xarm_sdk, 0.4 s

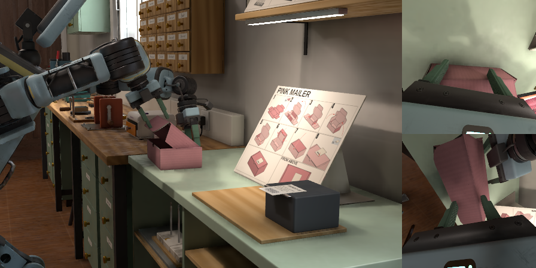R 535 -32 149, 46 -1 -89, 89 -3 46, 54. L 670 13 53, 8 -28 -96, -3 -96 27, 90. Base. Camera 186 -1707 362, 28 95 -15, 96 -28 0
right.set_servo_cartesian([534.7, -32.1, 148.9, 152.9, -0.1, 88.3])
right.set_gripper_position(416)
left.set_servo_cartesian([669.6, 13.0, 52.7, 164.0, -5.0, -0.1])
left.set_gripper_position(694)
base.move(0.0, 0.0, 0.0)

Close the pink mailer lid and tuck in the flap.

right.set_servo_cartesian([549.6, -32.3, 125.1, 152.6, -0.1, 88.3])
right.set_gripper_position(414)
left.set_servo_cartesian([669.5, 12.8, 52.4, 164.0, -4.9, 0.0])
left.set_gripper_position(693)
base.move(-0.2, 0.1, 0.0)
